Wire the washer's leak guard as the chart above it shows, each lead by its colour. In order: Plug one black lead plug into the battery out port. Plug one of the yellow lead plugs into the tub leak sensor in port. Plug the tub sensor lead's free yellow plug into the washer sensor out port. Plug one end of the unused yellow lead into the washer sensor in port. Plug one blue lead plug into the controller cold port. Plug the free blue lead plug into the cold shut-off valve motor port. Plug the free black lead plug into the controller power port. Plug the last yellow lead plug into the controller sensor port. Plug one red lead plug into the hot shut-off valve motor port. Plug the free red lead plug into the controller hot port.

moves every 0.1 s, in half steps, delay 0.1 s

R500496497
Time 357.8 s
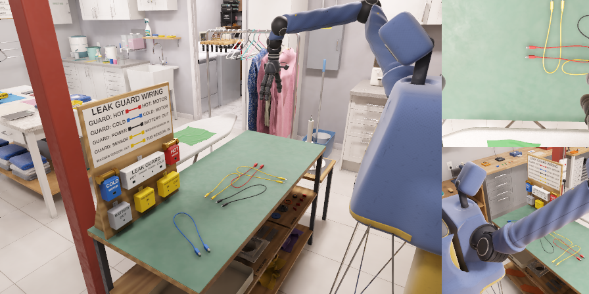C524 R571605657500600500441500419152t500408677i515590678m485590678e680505650

hold
hold
R501498494
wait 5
R500496497t500501500i500499500m500499500
R500492497t500509500i500491500m500491500e498496497
R500488497t500512500i500488500m500488500e498488490
Rt500511500i500489500m500489500e497490492
R501494494t500509499i500490499m500490499
Rt500507500i500489500m500489500
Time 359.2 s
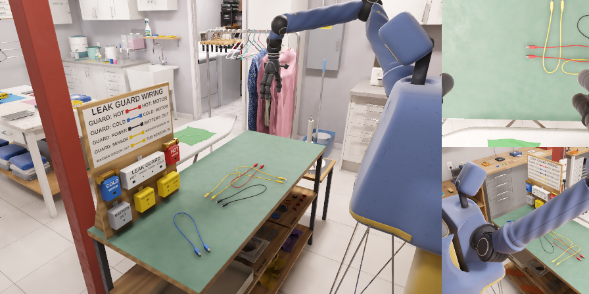C524 R571604657500600500441500419137t500419677i515579679m485579679e680503648

Rt500506500i500489500m500489500
Rt500506500i500489500m500489500
Rt500507500i500489500m500489500
R501496494t500507500i500489500m500489500
R500494493t500508500i500489500m500489500
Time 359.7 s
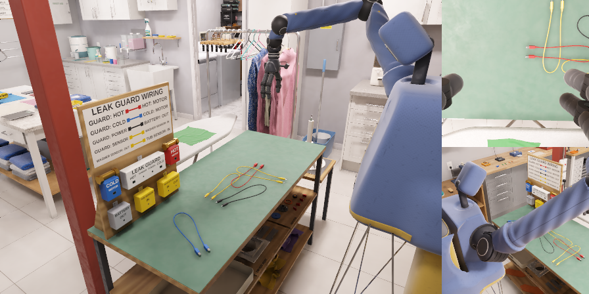C524 R571604657500600500441500419108t500431677i515561678m485561678e680503648

Rt500508500i500489500m500489500
Rt500509499i500488497m500488497
Rt500509499i500488492m500488492
R502496496t500509500i500488487m500488487
Rt500509501i500488485m500488485
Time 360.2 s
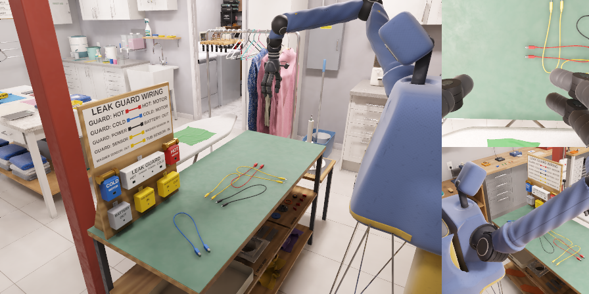C524 R571604657500600500441500419077t500443676i515543673m485543673e680502648

Rt500512494i500489489m500489489 B500504500
Rt500512490i500490494m500490494 B500513500
Rt500512485i500491498m500491498 B501523500
Rt500512486i500494499m500494499 B501533500
Rt500510491 B501542500
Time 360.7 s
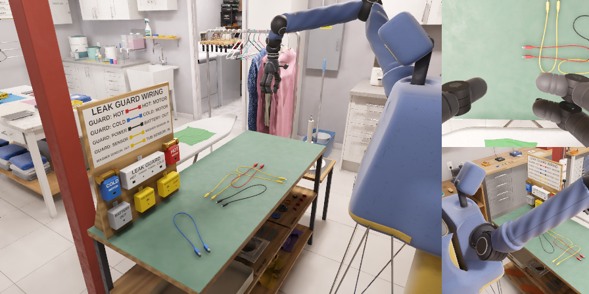C524 R567603651500600500441500419044t500461665i515527660m485527660e674502640

Rt500508496 B501551500
Rt500506499i500499500m500499500 B502557500
R502498499t500505500 B502562500
B501565500
B501567500
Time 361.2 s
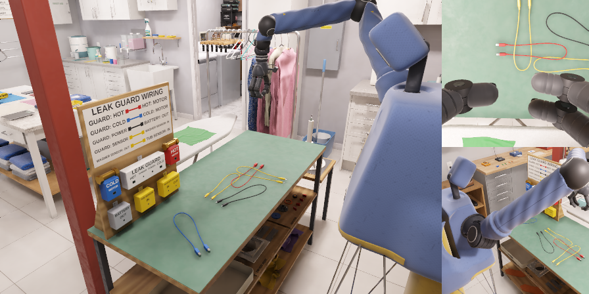C524 R548603627500600500441500419030t500473658i515525660m485525660e655502615

B502566500
B502564500
B502560500
B501554500
B501547500
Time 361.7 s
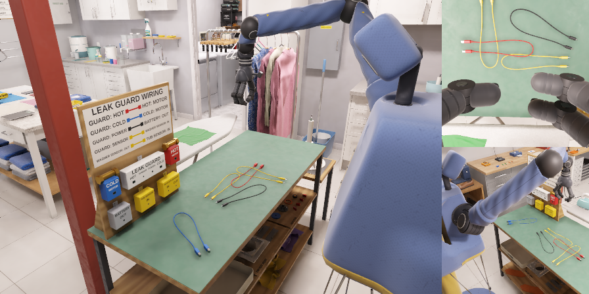C524 R527603599500600500441500419029t500474658i515525660m485525660e635502588

B501539500
B501530500
B500520500
B500509500
hold
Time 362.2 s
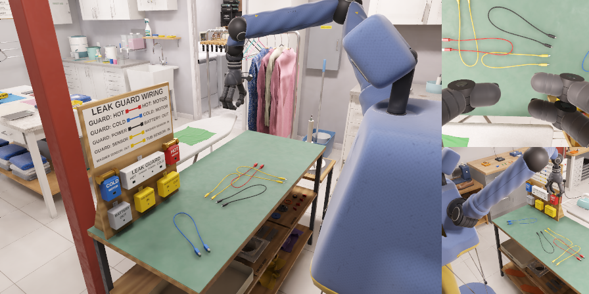C524 R517603585500600500441500419029t500474658i515525660m485525660e627503577

hold
hold
hold
R497496492
hold
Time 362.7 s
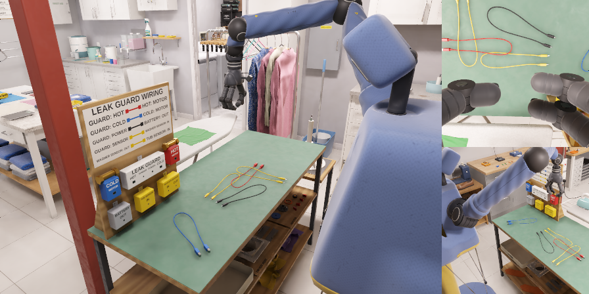C524 R517604586500600500441500419029t500474658i515524660m485524660e626502577

R504496499
R506494501
R506494501501502502500
R506492501
R507490503500502503500
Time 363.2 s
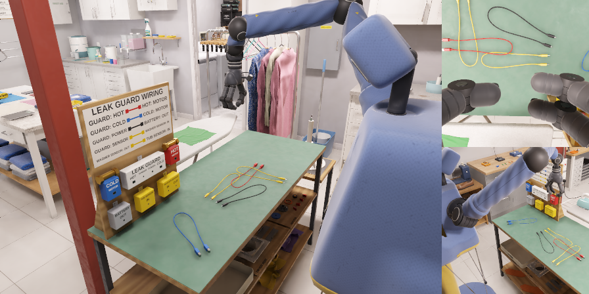C524 R518603587500600500441500420029t500474658i515524660m485524660e628502577

R508490504500502503500
R511490505500502503500
R512488506500504503500
R515486507501504504500
R516486509501504504500e526502502
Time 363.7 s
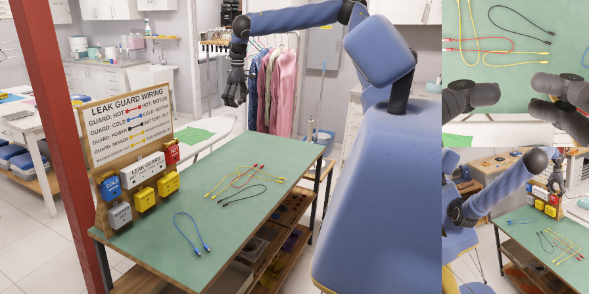C524 R520601589497600500439498421029t500474658i515524660m485524660e634503578

R517486510501504504500e524500500
R517484510501504504500e528506505
R520484511499506506500e532508507
R521484512499506506500e535508505
R522482514500504507500e537510504
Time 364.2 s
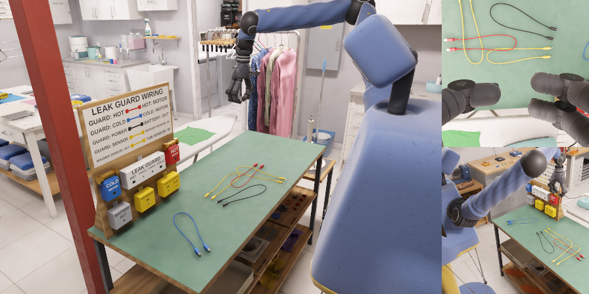C524 R525597593492600500435495424029t500474658i515524660m485524660e643504578

R524484513500506507500e538512505
R524482513499506506500e541512506
R525482514499506508500e541514506
R528484515499506508500
R528482515499508508500
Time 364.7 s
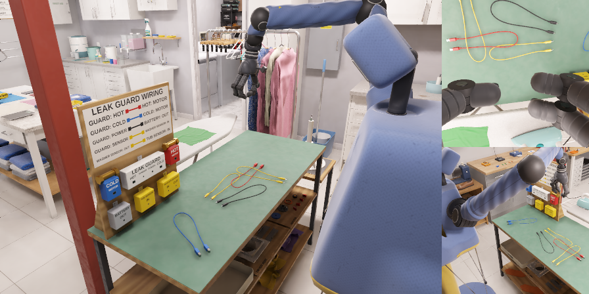C524 R531594598485599499432489428029t500474658i515524660m485524660e655507579

R526482513499508508500e545518505
R528482512499506508500e548518503
R528484512499506508500e551522503
R529486514498508511500e552526505
R531486513498508511500e554528504
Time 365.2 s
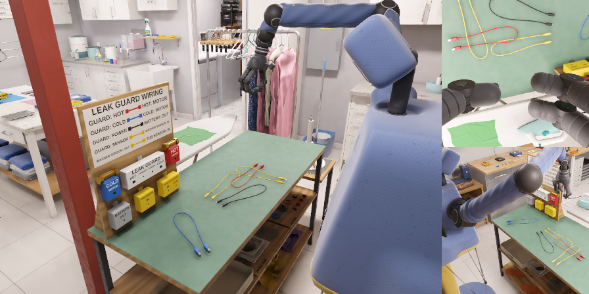C524 R538590602477597499429482432029t500474658i515524660m485524660e666510579

R531486513497506509500e553532507
R530486511495506511500e553536507
R528488509496508512500e555538505
R527490508496508512500e555542505
R526490506496506512500e552544505
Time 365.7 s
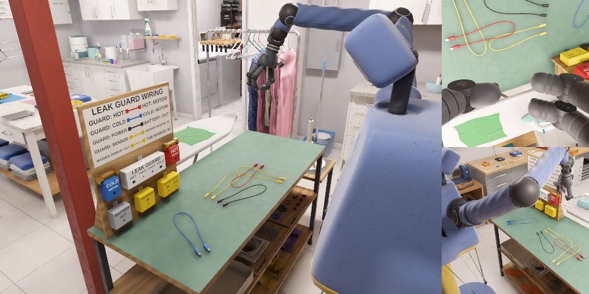C524 R547587607465594497427471439029t500474658i515524660m485524660e684520580

R525492507495506513500e552548505
R525494507495506513500e551552506
R523494506495506513500e549556507
R521496502495506513500e546558507
R517496500495504513500e545558505
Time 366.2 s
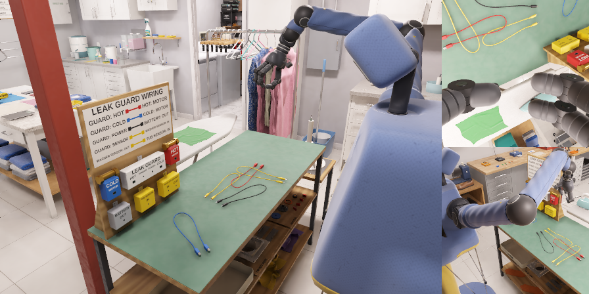C524 R553585610453588495428458445029t500474658i515524660m485524660e698534581

R516498499493504515500e541562506
R514500500493504515500e539566507
R513502498493504515500e535568508
R510506498494504512500e530566508
R508508497494502512500e526568509
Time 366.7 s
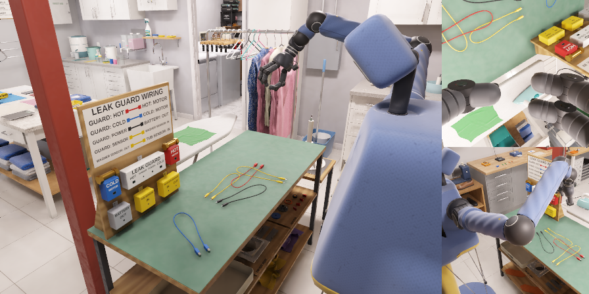C524 R557586610442581492432446450029t500474658i515524660m485524660e707547582

R505512497494502512500e523568508
R505516497494502509500e521570510
R504520495494502509500e517566507
R501524494493502507500e513564508
R498524494495502506500e509562509
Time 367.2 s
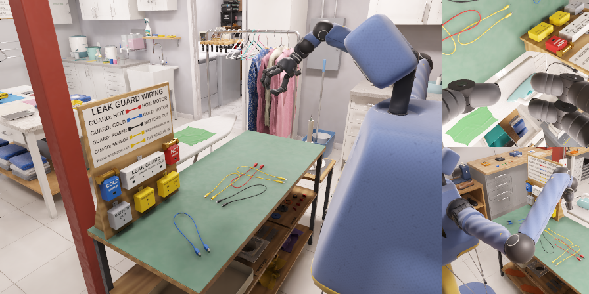C524 R558591610433574488437436456029t500474658i515524660m485524660e713566584

R495530493496500505500e504560509
R493534493495500503500e501560512
R491536491495500503500e498560511
R490536490495500503500e497560509
R486536488495498503500e491558511
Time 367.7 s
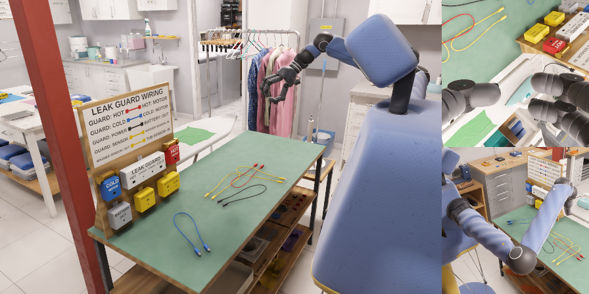C524 R557601609430570484440431460029t500474658i515524660m485524660e713580586

R481536484496498501500e486554515
R477536482496498501500e481552515
R473536479496496501500e482552513
R471532479497496502500e479550515
R466530475497496502500e478542513
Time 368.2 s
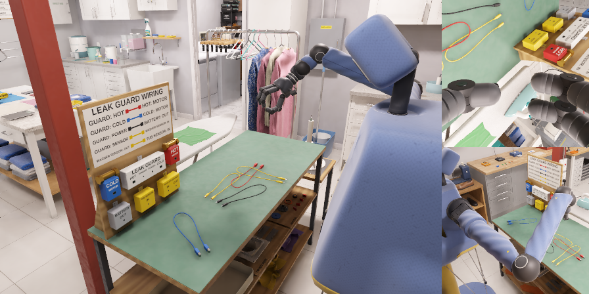C524 R551612605429568479442428461029t500474658i515524660m485524660e708594590

R466532472496494501500e476534514
R465528468498494501500e478526513
R464528466498494501500e478526510
R462526463498494501500e473522514
R461524461498492501500e470522513
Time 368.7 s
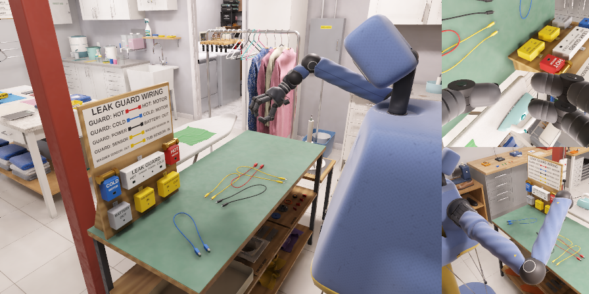C524 R542622597430566474445426460029t500474658i515524660m485524660e699604595

R460522460498492501500e466524514
R459522458500492500500e466518514
R457520457500492500500e464514515
R457516452500490500500e461516515
R458514451503490500500e457514515
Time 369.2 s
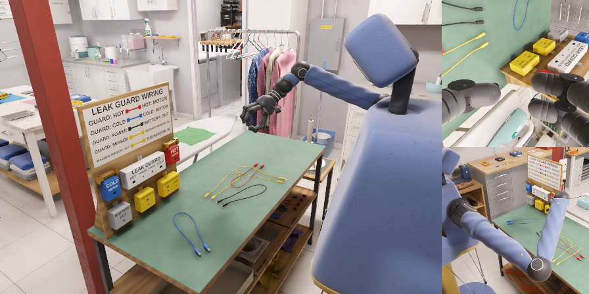C524 R530629586432566467449426457029t500474658i515524660m485524660e687610600

R458514451503490500500e459510514
R459514448502490499500e459506514
R460512450502490499500e454504515
R460510450504490499500e456500514
R461510447504490499500e453500513
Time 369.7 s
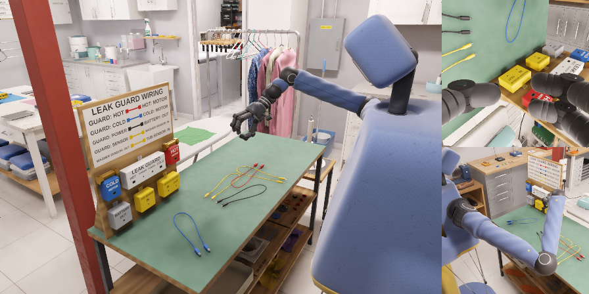C524 R518633573436567462453427450029t500474658i515524660m485524660e673612604

R462508446504488499500e455496512
R465508446506488498500e455492512
R468506447506490498500e456490511
R468506447506490498500e454490510
R470504450508490497500e455486509
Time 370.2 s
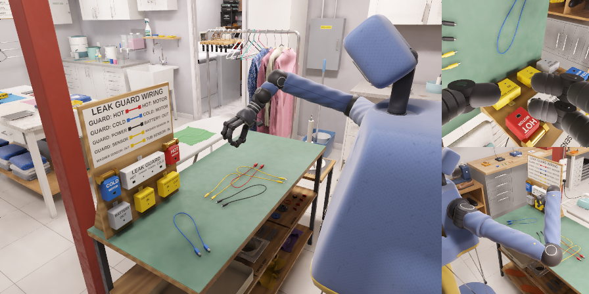C524 R508636559441570459457431442029t500474658i515524660m485524660e659610608

R473506451508488497500e457484508
R476504451508488497500e459482507
R477504453509490499500e459476507
R477504453510490498500e456472507
R481504455510490498500e459476504
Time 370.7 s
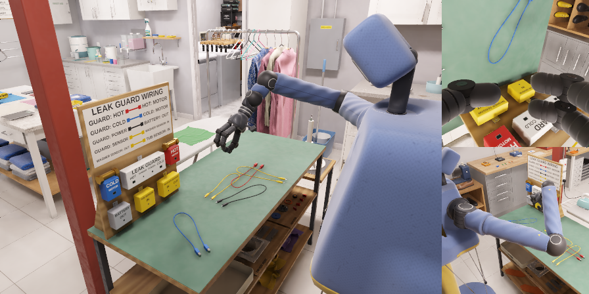C524 R501639546447574459462436433029t500474658i515524660m485524660e644603610

R483504458509490496500e462476502
R484506460509492496500e462468502
R485506461510492498500e461470503
R488504465510490498500e464472501
R490504468510492498500
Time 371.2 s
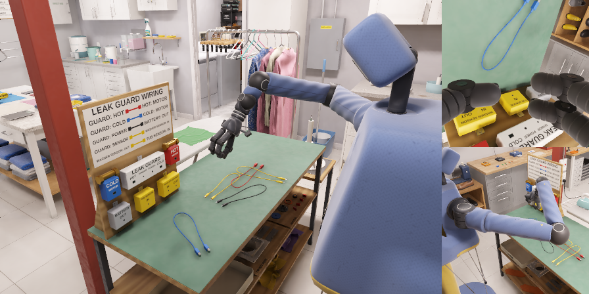C524 R497641536453580462467444424029t500474658i515524660m485524660e632595610

R491506470512492496500e466464500
R492506471512492496500e469452497
R493504473512492496500e472456498
R496504476512492496500e471464496
R496504481512494496500e472464495
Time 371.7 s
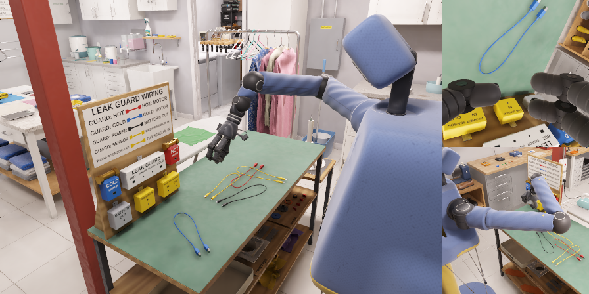C524 R494644529458585468472454416029t500474658i515524660m485524660e621584609

R497506482512494496500e474462494
R499506484512494496500e477466494
R500504486512494496500e478464493
R499502488512496496500e478466493
R500502490513496498500e480466492
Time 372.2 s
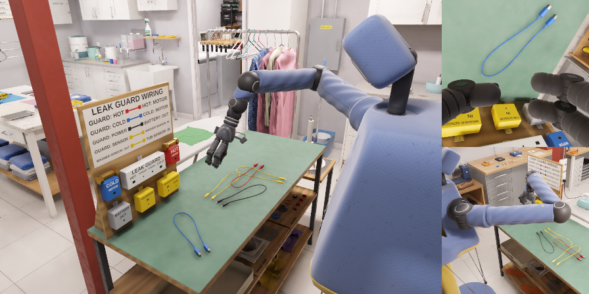C524 R494646526462589475475465410029t500474658i515524660m485524660e613573607

R501504492510496498500e484466491
R503504493510496498500e486464490
R502502496510496498500e485464489
R502502496512496496500e484468491
R503500498510496498500e485472489
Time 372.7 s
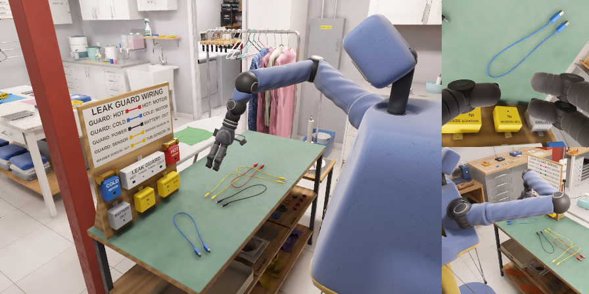C524 R494648525465592483478475406029t500474658i515524660m485524660e608562604

R503500498510496498500e488470489
R503500500510498498500e488470489
R502500503510498498500e491472491
R504500502509498499500e493474490
R504498502509498499500
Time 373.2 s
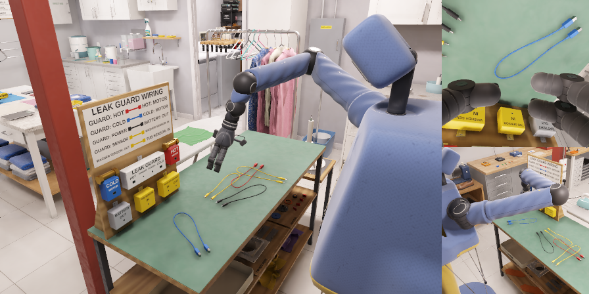C524 R495649526468594491481484403029t500474658i515524660m485524660e604553601

R504498502509498499500e493476490
R505500504508498497500
R505498504508498497500e496478491
R504498502509500499500
R504496502507500500500e497482492
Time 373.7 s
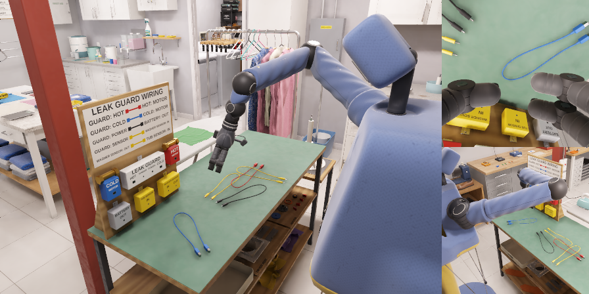C524 R496649528469595498482492402029t500474658i515524660m485524660e602546598

R502498503506498498500e498484494
R502498503506498498500e498486494
R504498502504500499500e502490496
R504496502504500499500e502490496
R503496500504500499500e500492497
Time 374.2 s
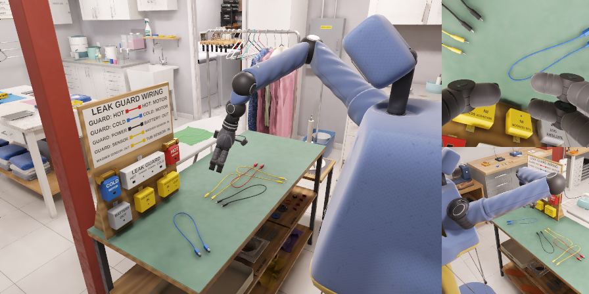C524 R497649530470595502483497402029t500474658i515524660m485524660e601541596

R502498499e498498497
R503498500503500498500e500498500
Re500500500
hold
R502498499
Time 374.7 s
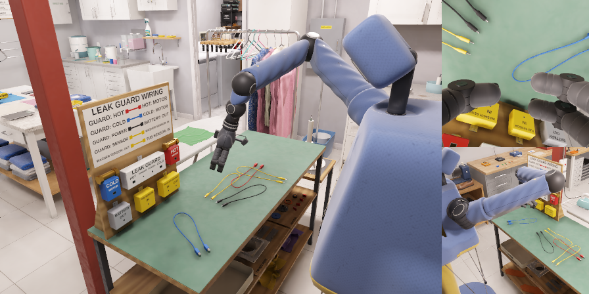C524 R497649531471596504483499401029t500474658i515524660m485524660e600540595

hold
hold
hold
R499506506500490497500
R500520517501476494500
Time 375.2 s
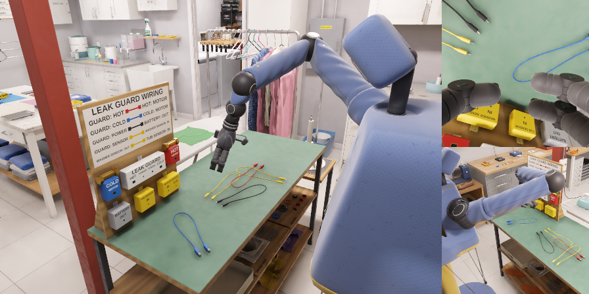C524 R497650532472596504486500401029t500474658i515524660m485524660e600541595

R501542536502458489500e514532517
R501560550501444484500e509528513
R498568557503436481500e490514502
R500572559506432481500e471512496
R500574559509432481500
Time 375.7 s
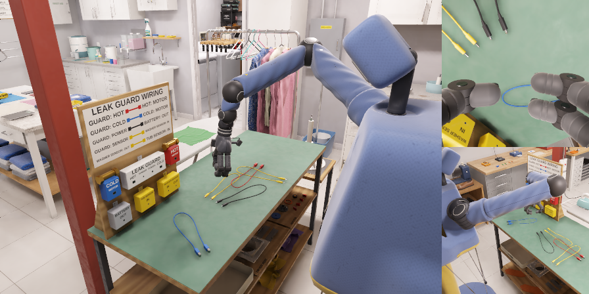C524 R497667546488599495538500407029t500474658i515524660m485524660e598546597

R502576559511438485500
R502572555510454490500
R503564547508468494500e472524498
R504544534507480495500
R501526519506488498500
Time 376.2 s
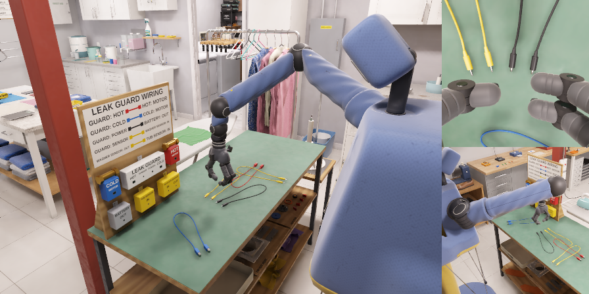C524 R498685560499600499571500430029t500474658i515524660m485524660e590551596

R500512507503494500500
hold
hold
R513514491502504499500
R527534483502508499500
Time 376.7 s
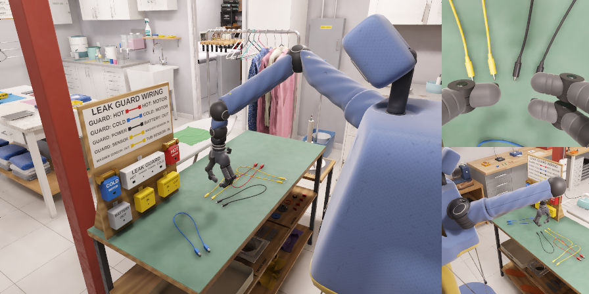C524 R499689561500600500572500431029t500474658i515524660m485524660e589553596

R540552477500510500500
R546560475500512500500
R546562475500512500500
R540558477500510500500e517568520
R524544486e510560515
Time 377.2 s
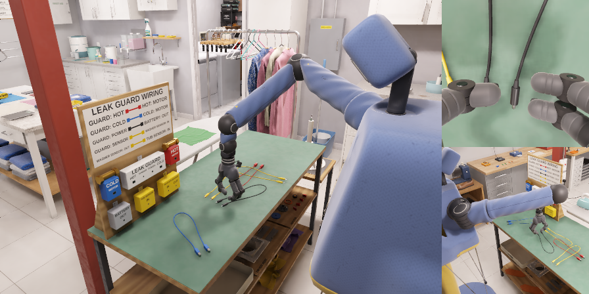C524 R510705555500600500565500424029t500474658i515524660m485524660e592566601

R510532493e504542509
R506516491e500520503
R511508485
R515500480
R518496477
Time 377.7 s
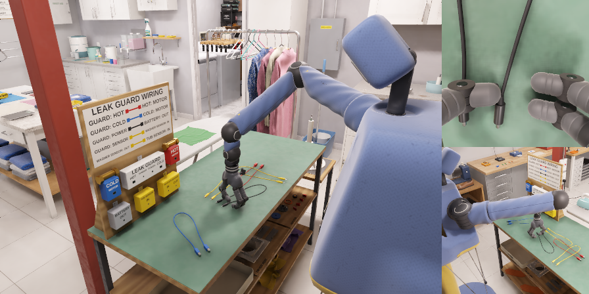C524 R514710552500600500565500424029t500474658i515524660m485524660e593571602

R520496476
R521498473
R519498475
R515494480
R506486491
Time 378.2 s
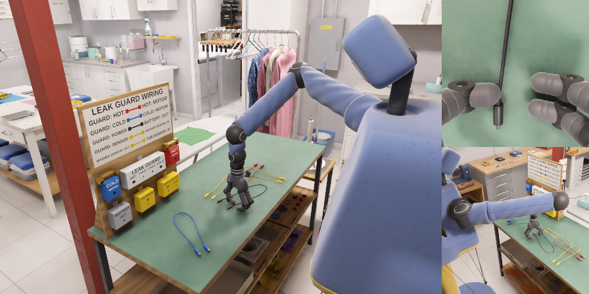C524 R519710547500600500565500424029t500474658i515524660m485524660e594571602

R495478503
R485464510
R479454515e505472497
R465454527e498470494
R452460536502500499500
